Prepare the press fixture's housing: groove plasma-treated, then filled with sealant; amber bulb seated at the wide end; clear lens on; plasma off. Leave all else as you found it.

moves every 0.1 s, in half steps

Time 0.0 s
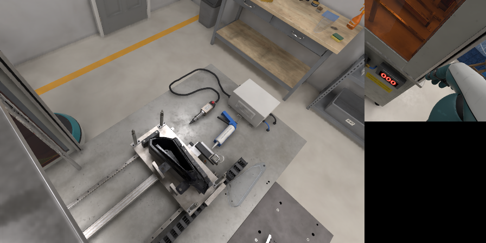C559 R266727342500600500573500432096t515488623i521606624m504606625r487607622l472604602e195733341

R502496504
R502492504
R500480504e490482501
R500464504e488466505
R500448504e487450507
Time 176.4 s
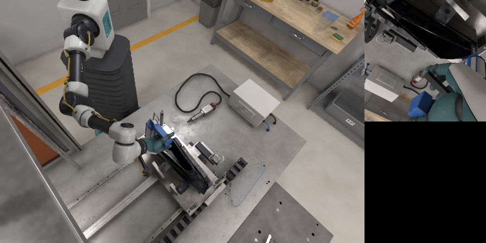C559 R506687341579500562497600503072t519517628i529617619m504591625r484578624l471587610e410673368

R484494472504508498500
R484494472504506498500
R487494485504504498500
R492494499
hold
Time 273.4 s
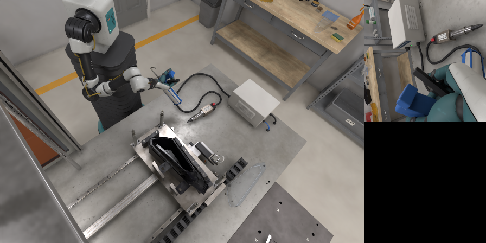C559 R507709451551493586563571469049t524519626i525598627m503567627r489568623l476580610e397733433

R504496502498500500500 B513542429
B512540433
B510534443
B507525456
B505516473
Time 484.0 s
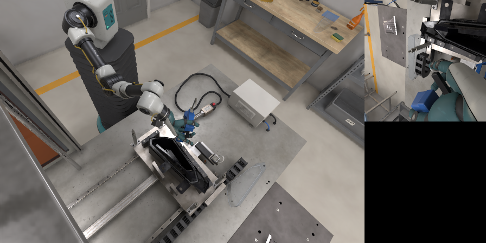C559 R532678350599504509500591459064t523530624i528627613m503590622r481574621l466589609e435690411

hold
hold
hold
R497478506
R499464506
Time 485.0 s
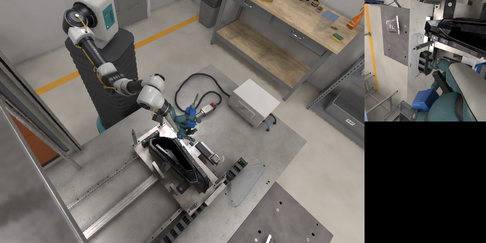C559 R533671351599504509500591459062t523531624i529625613m503590622r481576621l466590609e438686411

hold
Rt492485500l501500500
Rl501501500
Rt494491499r504483497l500502499
Rt501505499r503487497l499502499
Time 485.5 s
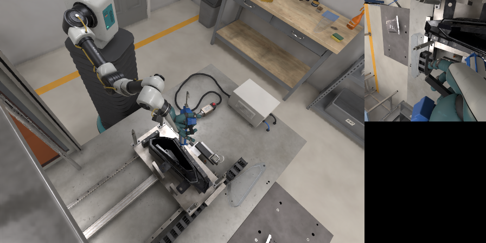C559 R532671351599504509500591459081t514512624i529625613m503590622r483571621l466591609e438686411

Rt505505499r502488497
Rl500501500
R498494504502500502500
hold
hold
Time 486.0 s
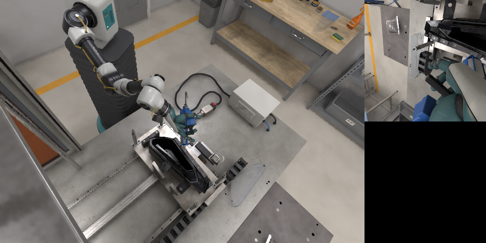C559 R533671350599504509500591459080t517513623i529625613m503590622r482570620l466592608e438686411

R497492506
hold
hold
hold
Rt501499499i493496503m501494503l504501500
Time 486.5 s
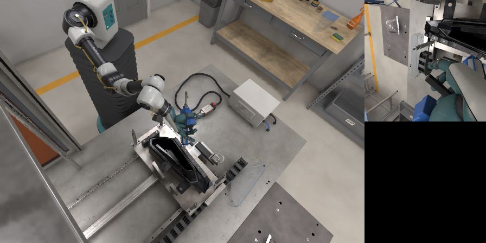C559 R533671351599504509500591459080t517513623i529625613m503590622r482570620l466592608e438686411

Rt500498499i493488506l501489503
Rt500499500i496488507m501494503
Rt501503500i499487506m500492502l501488503
Rt501505500i500487505m500491501r502492498l501488502
Rt500506500i499487505m500490500r502492498l502488502
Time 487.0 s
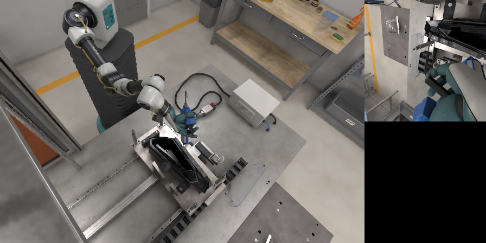C559 R533671351599504509500591459066t518510623i522605623m504577626r483567620l466581611e438686411

Ri499486503m500493499r501492498l502488501
Rt498505500i499486503l504489501
Rt498506500i499487502r501492497
hold
Rt498503499i500490500r502493497
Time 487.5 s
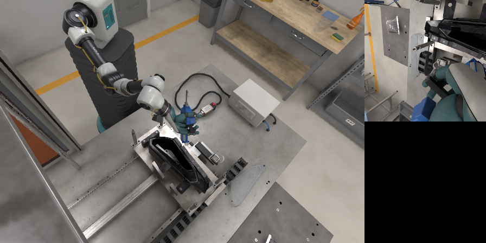C559 R533671351599505509500591459056t518509623i521589627m504572625r482563619l466576612e438686411

Rt498504499i500490500r502492497
Ri500489500r502492497
Rt499517501i500489499r502491497
hold
Rt500518501r502491496
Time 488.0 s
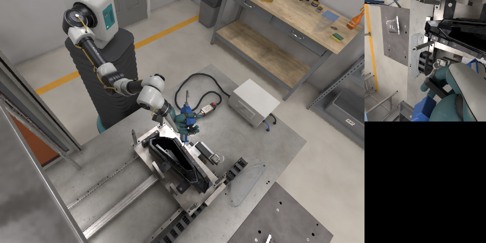C559 R533671351599504509500591459049t517511624i521578626m504572625r482561618l466575612e438686411

Ri500496500l505494500
hold
Rr503492497
hold
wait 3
Ri500511500m500510500
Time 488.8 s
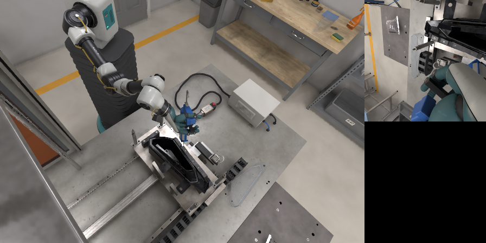C559 R533671351599504509500591459049t518512625i521579626m504572625r482560617l466574612e438686411

Ri500513499
Ri500514499m500510500
Rt497514499i500514498
Rt496513499i501512498r504490496
Rl506495500
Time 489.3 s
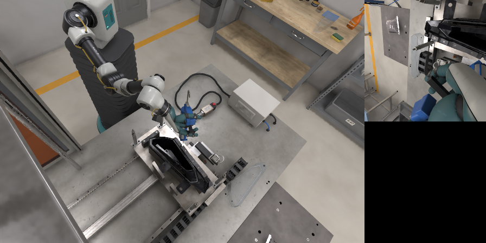C559 R533671351599504509500591459065t520513625i522602624m504584625r481562617l466574612e438686411

Ri501504499
Rt495513499
hold
hold
R497502506504500504500
R497512508503502508500
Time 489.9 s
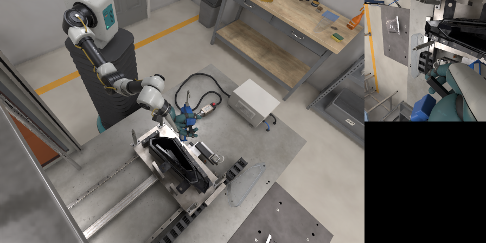C559 R533671351599505509499591459066t519513625i522605624m504584625r482562617l466574612e438686411

R497520510503502510500
R497520512503504510500
R497518512505504510500
R497520512505504510500
R497520510505504510500
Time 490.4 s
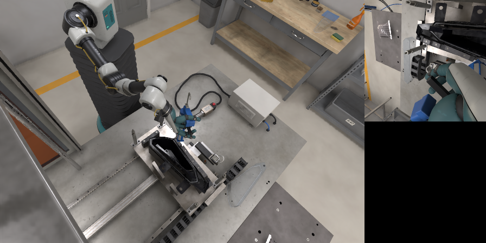C559 R532677352599512507492591460066t519513625i522605624m504584625r482562617l466574612e439688413

R497520508503504510500
R497510506
hold
hold
hold
Ri499488502m500491501
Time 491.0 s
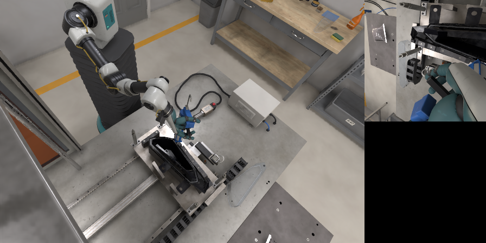C559 R532681352599516505488591460066t519513625i522605624m504584625r482562617l466574612e439689415

Ri500486503m499494502
Ri502488502m500487497
Ri502486501m500487496
Ri502486500m501487496
Ri502486500m501488495
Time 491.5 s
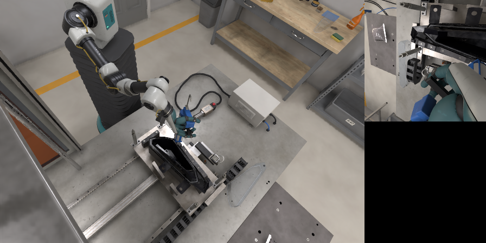C559 R532681352599516505488591460047t518513625i524584626m504566623r482562617l466574612e439689415

Ri502486499m501488494
Rt498514499i501486498m501488494r503491497
Rt499515499i499486498m500489494
Ri497487497m500489493r502493498l503496500
hold
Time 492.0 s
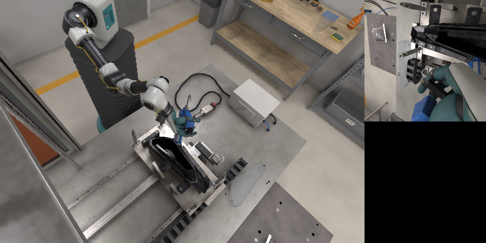C559 R532681352599515505488591460036t516512625i525570625m504556617r483559616l468572612e439689415

hold
hold
Ri501510501m500508501r502493497l504495500
Ri501513502m500507500r502492496l504494500
Ri500513501m501506499l504493500
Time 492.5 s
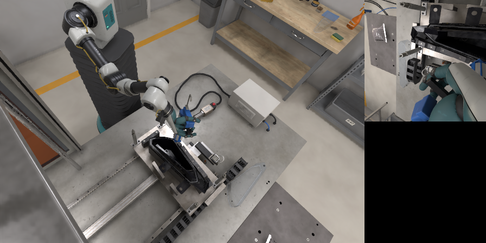C559 R532681352599515505488591460044t518512625i525581626m504562616r482559616l467572612e439689415

Rt497515499i499514500m502507500r503490496
Ri498514499m502509502r504490496l506494500
Rt496514499i500514498m501511503
Rt495514499i502511499m499511503l507494500
Ri503506499m498510501
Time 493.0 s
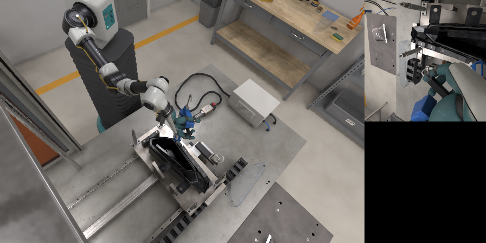C559 R532681352599515505488591460061t518513625i525601624m506577619r482559616l467572612e439689415

hold
hold
R497492506504500502500
hold
hold
R499498514504502504500
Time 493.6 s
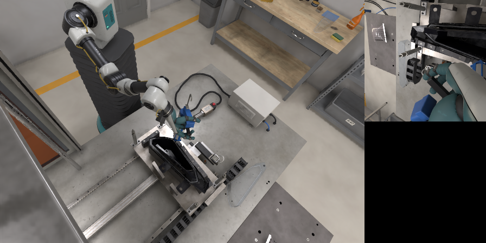C559 R533681353599516505488591460064t518513625i527601624m504581619r482559616l467572612e439689415

R500500522
R500500522504502504500
hold
hold
hold
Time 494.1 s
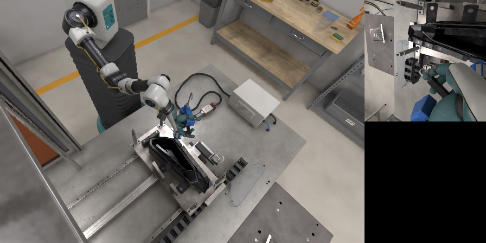C559 R533682355598517504486591461064t517513625i527601624m504581619r482559616l467572612e440690416

hold
hold
R498492504i495487502m499494503
hold
Ri499494502m500488496
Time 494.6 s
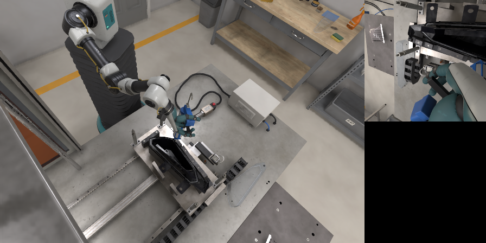C559 R533682355598517504486591461057t517513625i523591625m504577622r482559616l467572612e440690416

Ri502486500m500488496
Ri502486500m501488495
Ri500486500m501489495
Ri499487498m501489494
Ri499487498m500490494
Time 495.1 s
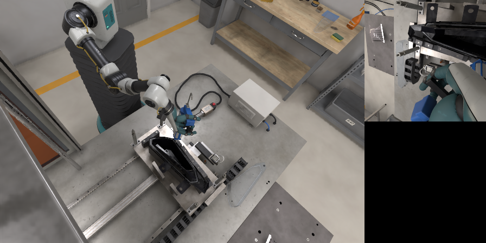C559 R533682355598517504486591461041t516512625i524577626m505560614r483558616l467571612e440690416

Rt498515499i499487498m500490493
Ri498487497m500490493r503492497l505495500
hold
hold
hold
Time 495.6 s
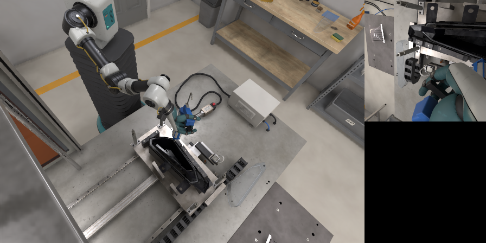C559 R533682355598517504486591461034t515512625i523567623m504554609r484555615l468569612e440690416

R498494504504500502500i500503500m499506505r502494497
Ri500510501m499508504r503493496
Ri500513502m500508502r503492496
Ri499513501m501510503
Rt497514499i498514500m501511505
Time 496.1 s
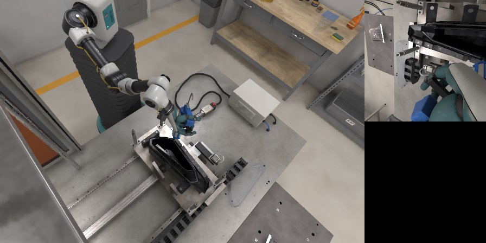C559 R533682355598517504486591461046t517512625i523582625m504564614r483557615l467571612e440690416

Rt496514499i498514499m500511504
Rt495514499i500513498m499511503
Ri502509499m499510501
Rm499509501r504489495l506495500
hold
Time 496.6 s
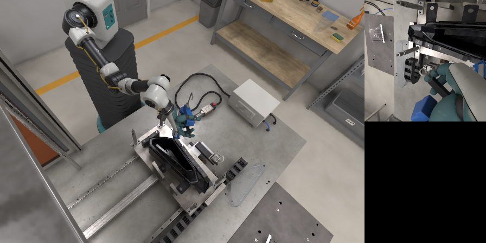C559 R533682355598517504486591461064t516512625i523600624m503581619r483557615l467571612e440690416

hold
hold
R493492509502500500500
R493492513502500498500
R493494513
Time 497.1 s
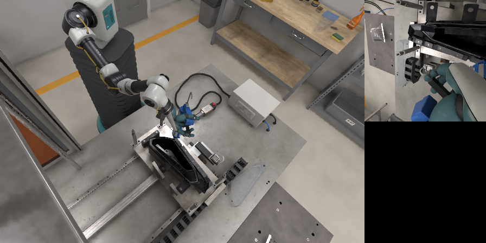C559 R532682356599516504487591461065t516512625i523600624m503584619r483557615l467571612e439692416

hold
hold
R498492504502500502500
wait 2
Ri498486502m501494503
Ri499486502m500494503
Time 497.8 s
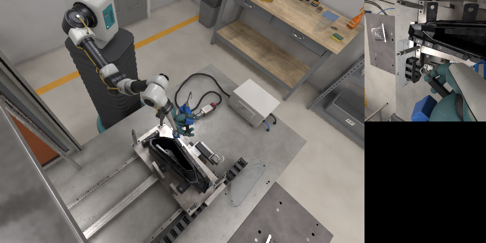C559 R532682356599515504487591460063t516512625i523597624m503583620r483557615l467571612e439692416

Ri502493502m501488497
Ri502486500m501488496
Ri501486500m501488496
Ri500486499m501489495
Ri499487498m500489494
